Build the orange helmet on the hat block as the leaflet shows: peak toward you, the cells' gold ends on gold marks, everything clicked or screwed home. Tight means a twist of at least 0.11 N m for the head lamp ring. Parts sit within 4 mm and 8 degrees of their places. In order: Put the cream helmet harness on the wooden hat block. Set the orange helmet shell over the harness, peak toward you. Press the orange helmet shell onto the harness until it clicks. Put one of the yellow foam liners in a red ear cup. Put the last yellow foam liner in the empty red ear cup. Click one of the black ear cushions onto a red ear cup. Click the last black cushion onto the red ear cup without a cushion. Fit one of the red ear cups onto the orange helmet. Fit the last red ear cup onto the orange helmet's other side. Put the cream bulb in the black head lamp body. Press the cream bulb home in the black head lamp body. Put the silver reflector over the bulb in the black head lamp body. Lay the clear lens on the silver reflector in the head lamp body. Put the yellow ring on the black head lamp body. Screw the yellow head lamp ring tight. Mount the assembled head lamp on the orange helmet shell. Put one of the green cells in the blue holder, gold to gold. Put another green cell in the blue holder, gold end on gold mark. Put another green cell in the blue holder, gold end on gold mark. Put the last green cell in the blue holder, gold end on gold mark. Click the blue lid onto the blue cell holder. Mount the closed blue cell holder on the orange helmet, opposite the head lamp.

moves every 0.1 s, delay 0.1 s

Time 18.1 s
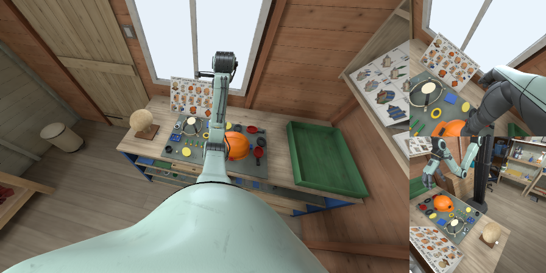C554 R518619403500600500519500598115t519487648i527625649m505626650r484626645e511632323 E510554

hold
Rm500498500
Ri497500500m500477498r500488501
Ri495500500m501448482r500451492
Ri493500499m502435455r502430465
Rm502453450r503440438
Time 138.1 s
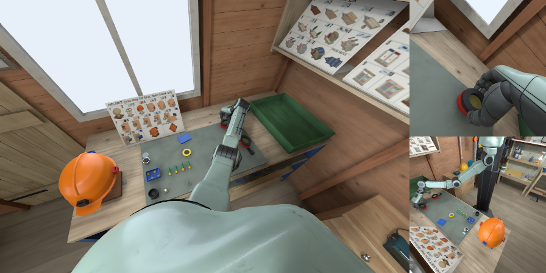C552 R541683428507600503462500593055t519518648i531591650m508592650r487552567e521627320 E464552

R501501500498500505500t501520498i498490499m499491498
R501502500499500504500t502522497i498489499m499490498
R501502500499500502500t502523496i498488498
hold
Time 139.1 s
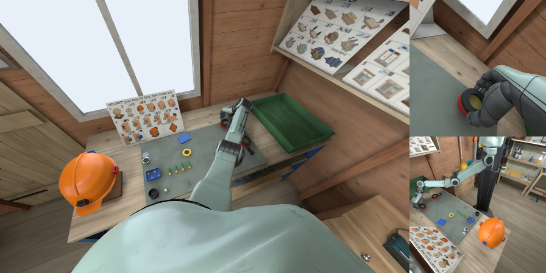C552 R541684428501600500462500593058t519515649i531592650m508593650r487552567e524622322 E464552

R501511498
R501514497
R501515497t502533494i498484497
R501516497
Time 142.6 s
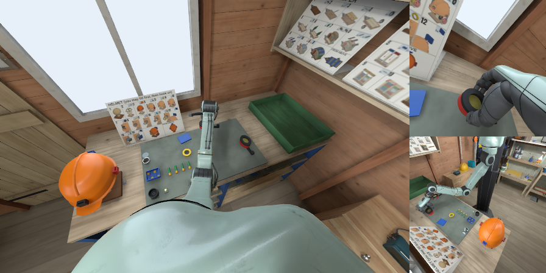C552 R499671413501600500504500600058t519515649i531592650m508593650r487552567e498648305 E464552

R442499479500516500500
R442500479500516500500
R442500479499516500500
R442501479499516500500
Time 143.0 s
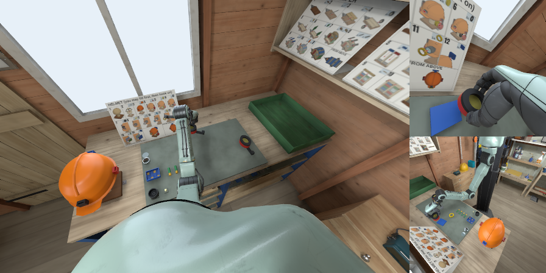C552 R474670404500600501529499596058t519515649i531592650m508593650r487552567e484653299 E464552

R443502479499516500500
R443503479499516500500
R442504479499516500500
R443506479499516500500
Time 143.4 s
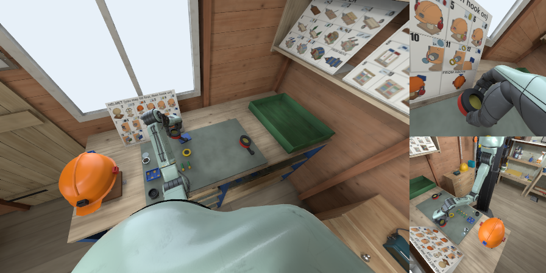C552 R448671395500600500553500585058t519515649i531592650m508593650r487552567e469652296 E464552

R445508480499515500500
R450511482499514500500
R458513485500512500500
R469513488500510501500
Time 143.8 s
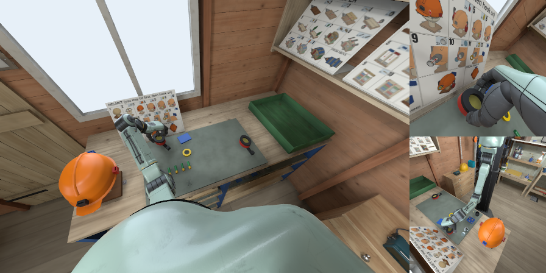C552 R425676387500600500571500571058t519515649i531592650m508593650r487552567e455647296 E464552

R481511492499506501500
R491507497499503500500
R497503499
hold
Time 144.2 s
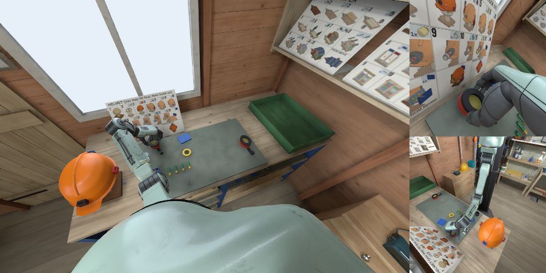C552 R417680384500600499577500564058t519515649i531592650m508593650r487552567e449644296 E464552

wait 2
R500500500
hold
R500500501
R500500501
hold
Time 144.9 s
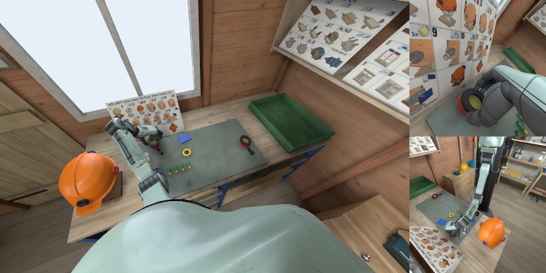C552 R417680384500600499577501564058t519515649i531592650m508593650r487552567e449644296 E464552

hold
R500501500
R500504500
R500506500
R500507500
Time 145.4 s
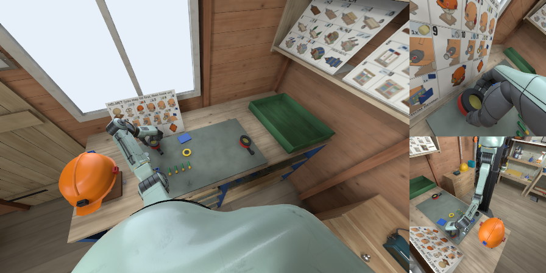C552 R417681384500600499577501564058t519515649i531592650m508593650r487552567e449644296 E464552

R500506500
R500504500t502521498i499490499m499490498
Rt501507500i500497500m500496500
R500501499t500499500i500501500m500501500
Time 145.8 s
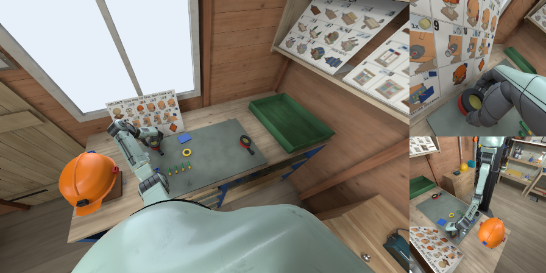C552 R417684384500600499576500564059t519515649i531592650m508593650r487552567e449644296 E464552

hold
Ri500501500m500501500
Rt500499500i500501500m500501500
Rt500497500i500503500m500503500
Rt500494500i499508500m500507500r500499503
Ri499508500m500507500r500499506
Rt500499500r500499507
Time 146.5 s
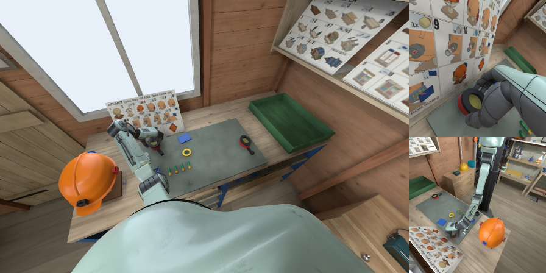C552 R417684384500600499577501564068t519511649i531597650m508598650r487551568e449644296 E464552

Ri500501500r500499507
Rr500499506
Rr500498505
Rt500501500r500499503
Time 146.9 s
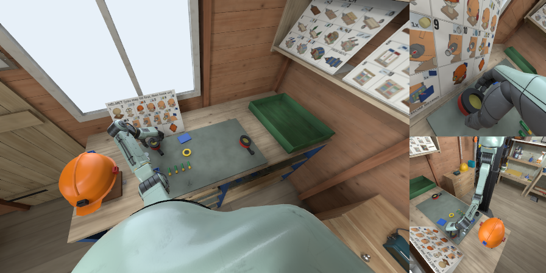C552 R417684384500600499577501564075t519509649i531602650m508603650r487549577e449644296 E464552

Rm500499500
hold
hold
R500494500
R500488500
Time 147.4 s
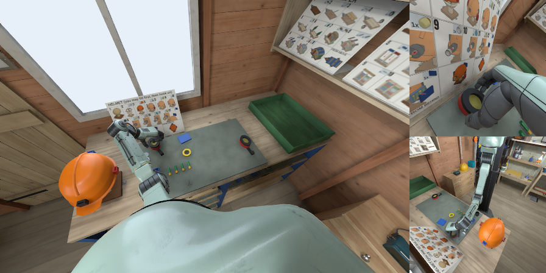C552 R417684384500600499576501564073t519510649i531602650m508602650r487548580e449644296 E464552

R500486500
R500488500
R500492500
hold
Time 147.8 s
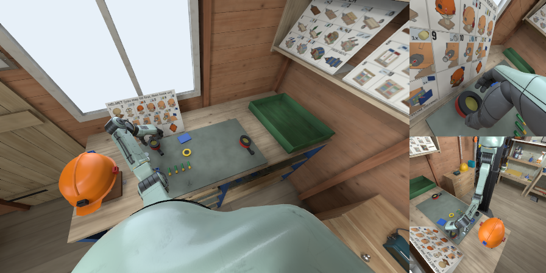C552 R417678384500600499576501564073t519510649i531602650m508602650r487548580e448643296 E464552

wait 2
Rt500499500i499501500m500499499
Rt500495501i497507501m499486495
Rt500487500i493515500m498464477
Rt500481499i491518499m499456456
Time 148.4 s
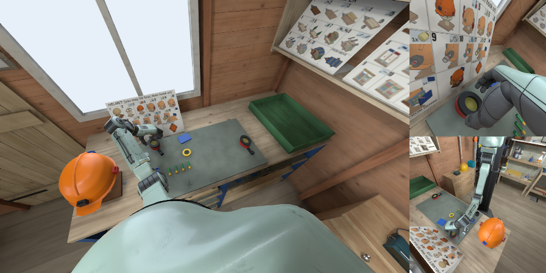C552 R417678384500600499577501564074t519508649i530604651m508598649r487548580e448643297 E464552

Rt500483498i492515497m501467452
hold
Rm501496487
Rm500499493
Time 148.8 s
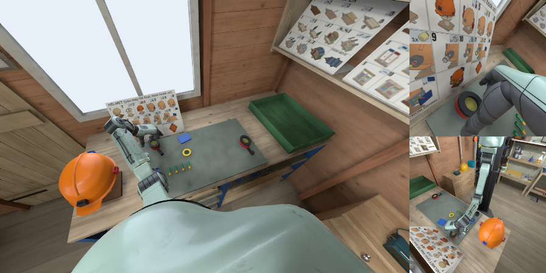C552 R417678384500600499577501564082t519488648i520624649m507553598r487548580e448643297 E464552

Rm500500494
R504500500501500501500t500503501i500492502
R510499499t500506501i500489501
R521498498501501501500t500509501i500487501
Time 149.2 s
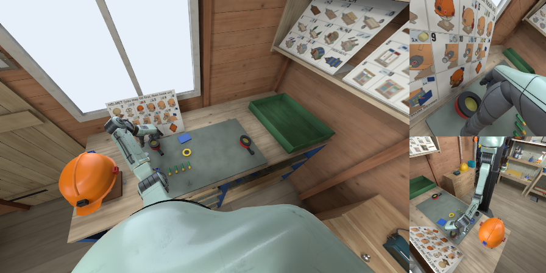C552 R418678384499600500577501564081t519488648i520623649m508552590r487548580e449644296 E464552

R533498496502502502500t500510500i500489500
R545498495503503503500t500510500i500490500
R553497494504503503500t500511500i500489500
R557496494504504503500t500511500i500489500
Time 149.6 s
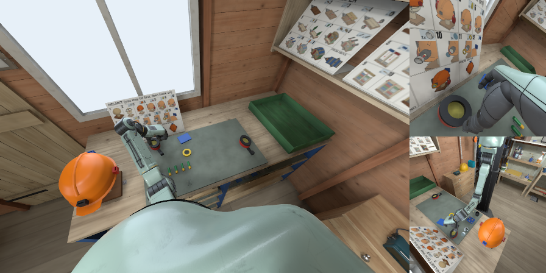C552 R432677383496600503578501562061t520500649i520607650m508552590r487548580e458651292 E464552

R558497493504504502500t500511500i500489500
R557497493504503502500t500510500i500489500
R557497494504504503500t500510500i500489500
R558497494504504503500t500510500i500490500
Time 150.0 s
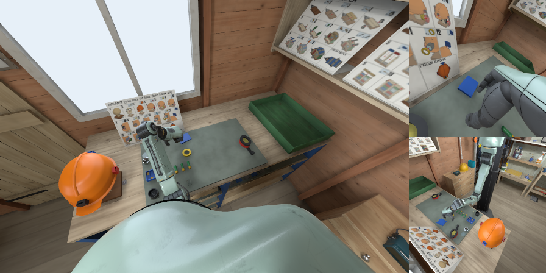C552 R457675379492599510581501559041t520513649i520593650m508552590r487548580e472659284 E464552

R558498493504504502500t500510500i500495500
R557498493505504502500t500510500i500496500
R557498493505504502500t500502499i500495499
R557498494504503502500t501511498i502484497m500500497r500500497
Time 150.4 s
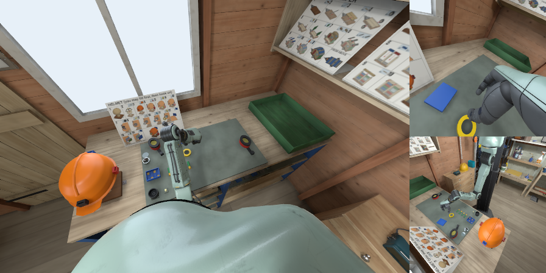C552 R483674376487598518584501554024t519525649i520585650m508552589r487548580e483664275 E464552

R558498494504503502500t500501500i500499500m500501500r500499500
R558498493505504502500t500503500i500499500r500500501
R557498493505504502500t499498501i498508502
R557499493505504502500i499504501m500500501
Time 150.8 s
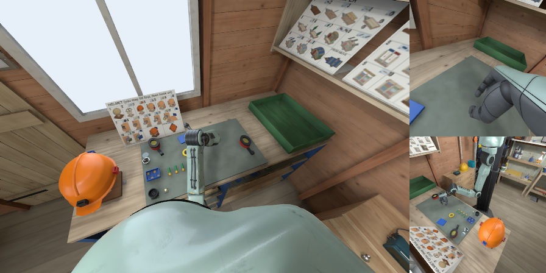C552 R508673373484596525587501550017t520530648i521578649m508553589r487548579e492667269 E464552

R557500493505504501500
R557500494505504501500
R557500494505504502500
R557501493505504502500
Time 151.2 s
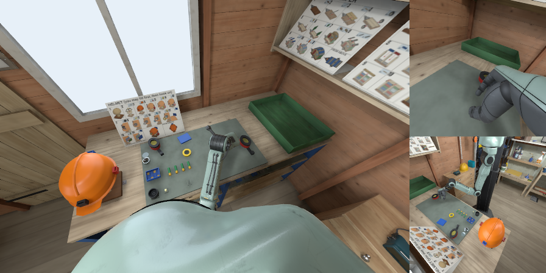C552 R534672370483593533589501545019t519529649i520582650m508553590r487548580e498667265 E464552

R557501493505504501500
R556503494505504501500
R554507494505504501500
R548511495505504501500
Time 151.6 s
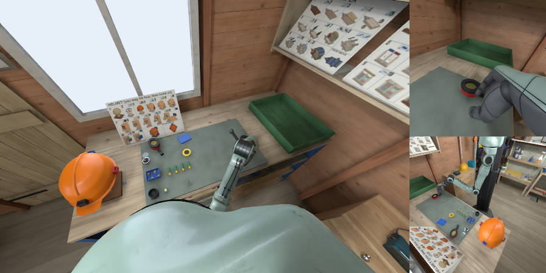C552 R559673367481589540591501541019t519529649i520582650m508553590r487548580e505667265 E464552

R537513496504503501500
R524513497502502500500
R512511499501502500500
R505508500
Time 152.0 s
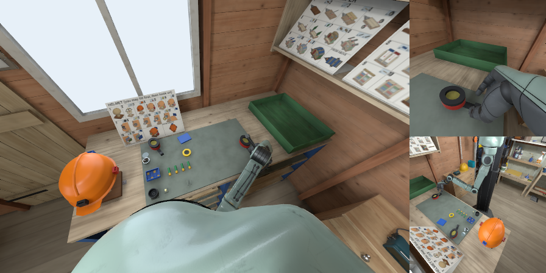C552 R576678365481587546593501537019t519529649i520582650m508553590r487548580e509666264 E464552

hold
hold
hold
hold
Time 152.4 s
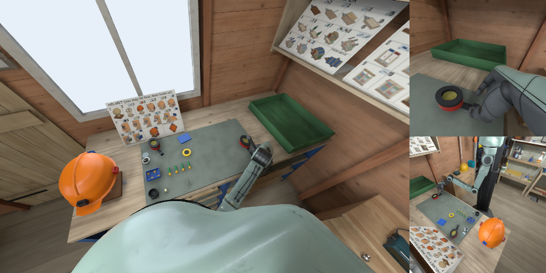C552 R578680365482586547593500536019t519529649i520582650m508553590r487548580e510666264 E464552

hold
R500505500
R500510499500499499500
R501516498
R501519498500499500500
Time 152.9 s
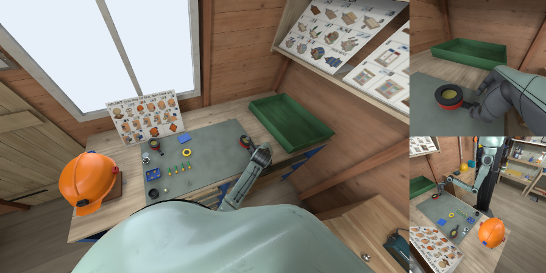C552 R578683365482587546593500537019t519529649i520582650m508553590r487548580e509666263 E464552

R500517499
R500512500
R500508500
R500504500
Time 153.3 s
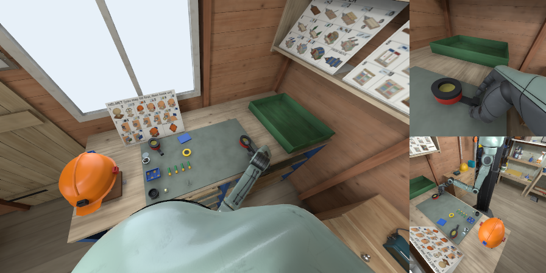C552 R578690364481587546593500538019t519529649i520582650m508553590r487548580e508667261 E464552

hold
R500501500t500503500i500497500
Rt500506500i501494500
R500502500i501494500
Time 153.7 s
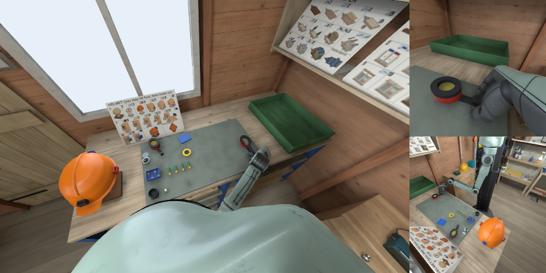C552 R578690364481587546593500537018t520530649i520581650m508553590r487548580e508667261 E464552

Rt500506500i501493500
Rt499505500i500494500
Rt499505500i500494500
Rt499506500i501494500
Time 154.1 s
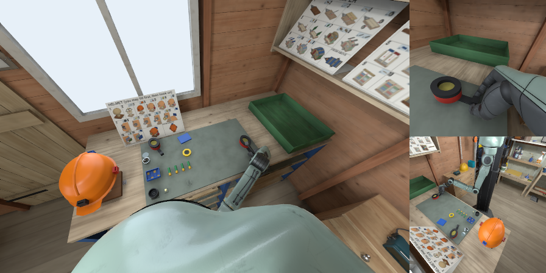C552 R578691364481587546593500537009t521535649i521573651m508553590r487548580e508667261 E464552

Rt499507499
Rt499505499i501496499r500500499
Rt499507498i501494498m500500496r500500497
Rr500500496
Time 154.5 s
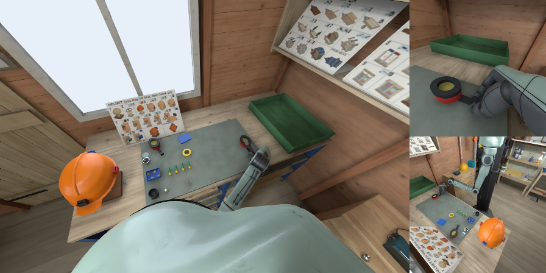C552 R578691364481587546593500537006t521536650i522570651m508553590r487549580e508667261 E464552

Rt499509498i501492498m500500496
Rm500500496r500500496
hold
Rm500500496r500500497
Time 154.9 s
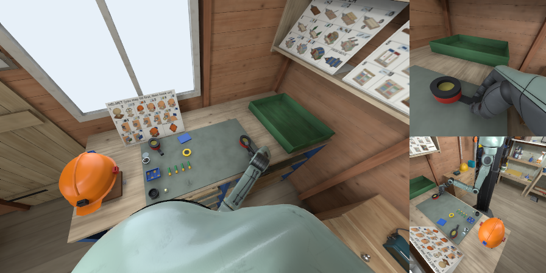C552 R578691364481587546593500537005t521537649i522569651m508553584r487549575e508667261 E464552

Rm500500497r500501498
hold
hold
R500498501501500500500
R499493501502500500500
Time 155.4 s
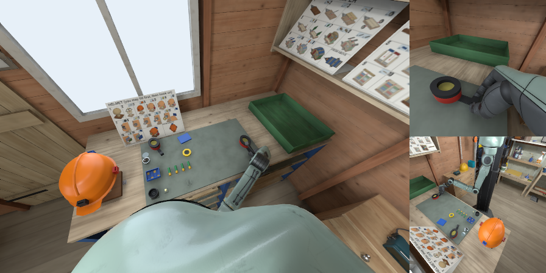C552 R578691364481587546593500537005t521537650i522569651m508553581r487550572e508667261 E464552

R499485502504500501500t500507498i500494498r500501499
R499479502505500502500t501507498
R498476504505499502500m500500501r500500501
R497476506505499502500
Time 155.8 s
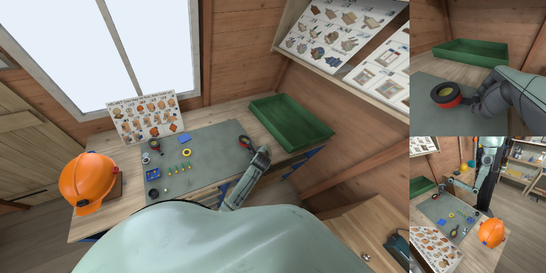C552 R577685365480584551593500537004t519538649i521569651m508553581r487550571e508667261 E464552

R497477508506500503500
R496477510506500503500
R495478512506500503500
R494480513506500503500
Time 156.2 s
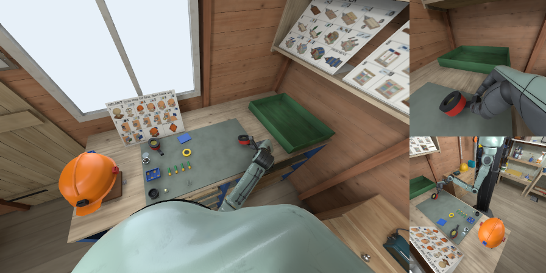C552 R576674369477578558593500538003t520539649i521569651m508553581r487550573e510666263 E464552

R494482515507500502500
R494482515507500502500
R494481512505500502500
R496479508503500502500
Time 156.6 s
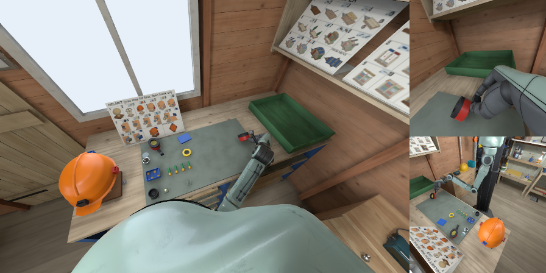C552 R573665376474572565593500538003t520539649i521569651m508553581r487550573e511665265 E464552

R498478504t502506499
R500477501i501494498
R500482500m500500499r500500499
R500489500
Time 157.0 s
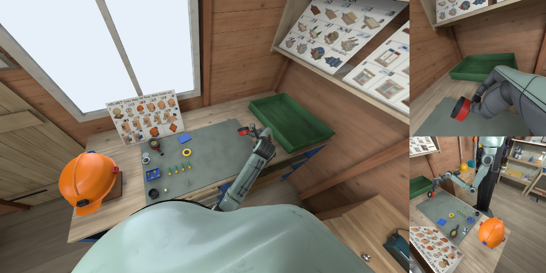C552 R572656378473569567593500537003t520539649i522569650m508553581r487550573e514664269 E464552

R500494500t502507498
hold
hold
R496497498501497500500
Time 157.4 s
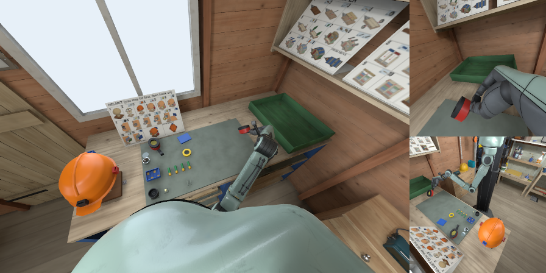C552 R572653378473570567593500538003t520539649i522569650m508553581r487550572e515663271 E464552

R490494497500494500500
R480492494500490500500
R471490491500485500500
R461492488500481500500
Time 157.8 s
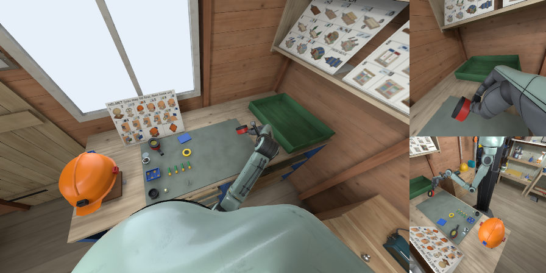C552 R567650377467569564589500546003t521539649i522569650m508553581r487550572e515663270 E464552

R454494487500478500500
R451496486500477501500
R450497486500476501500
R449498486500476501500
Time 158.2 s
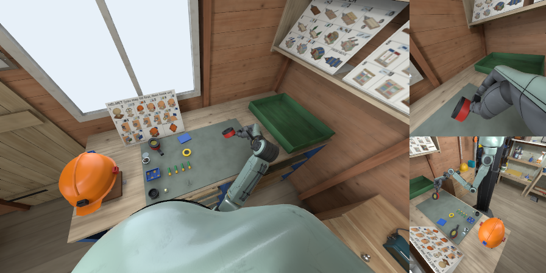C552 R547648371450570551571500570003t521539649i522569650m508553581r487550572e513665267 E464552

R449499486500476501500
R449499486500476501500
R449499487500477500500
R450499487500477499500
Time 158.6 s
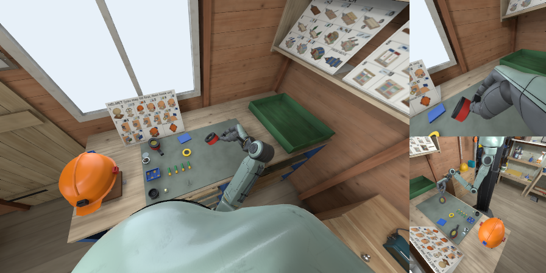C552 R524647364435570530542499591003t521539649i522569650m508553581r487550572e510665266 E464552

R449499487499477499500
R449499487499477498500
R449499487500477496500
R449499487500478494500
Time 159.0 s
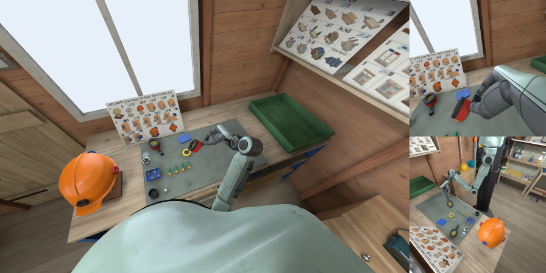C552 R501647358431572507509499600003t521539649i522569650m508553581r487550572e507665268 E464552

R448498486500479494500
R447499486501482494500
R447499486501485494500
R447499484501489494500
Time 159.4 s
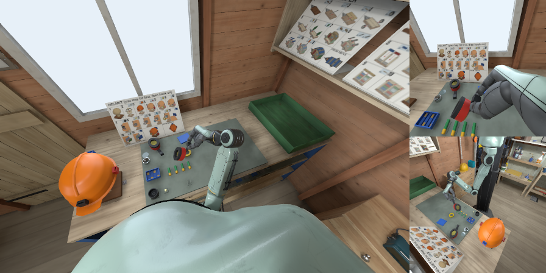C552 R478647351440579487479499598003t521539649i522569650m508553581r487550572e502665272 E464552

R446500484502493494500
R447500483503497494500
R449500484503499495500
R451500485502500495500
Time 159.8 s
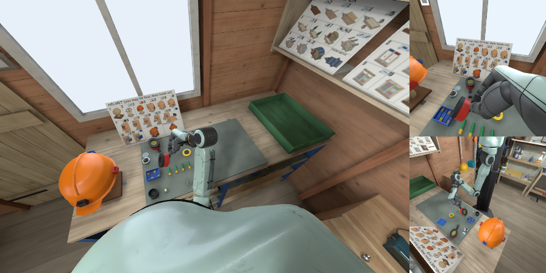C552 R455647345451585483467500595003t521539649i522569650m508553581r487550572e493666271 E464552

R453500485502500495500
R454501485502500495500
R455502485502500495500
R455502485503500495500
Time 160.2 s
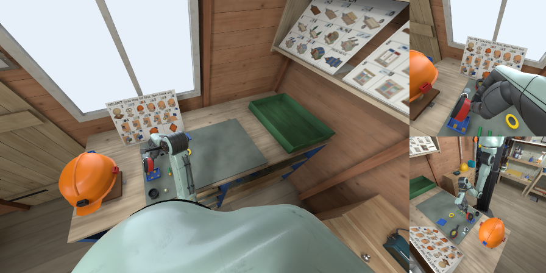C552 R434648338458590485467500594003t521539649i522569650m508553581r487550572e485666268 E464552

R454504485503500495500
R455506485502500496500
R460508486502500496500
R467508488501500497500
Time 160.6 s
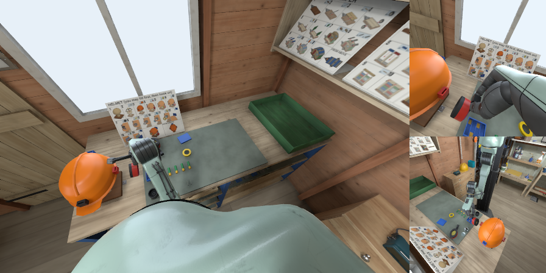C552 R414650332466593489467499594003t521539649i522569650m508553581r487550572e476666267 E464552

R477504492501500499500
R487502496
R495501498500500500500
hold
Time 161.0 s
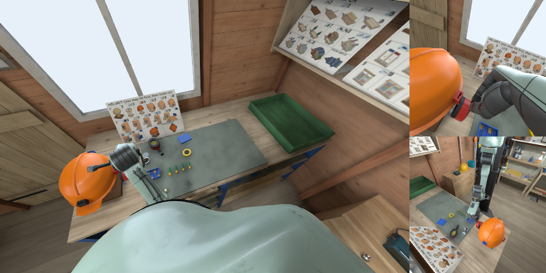C552 R403653329470595490467499594003t521539649i522569650m508553581r487550572e471665265 E464552

hold
hold
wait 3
R498499500501500498500
R496499499502501494500
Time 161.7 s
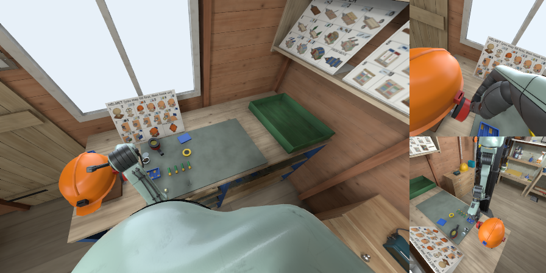C552 R403653329470595490467499595003t521539649i522569650m508553581r487550572e471665265 E464552

R493499498503501490500
R491498498505501487500
R489498497504501489500
R489499496503501493500
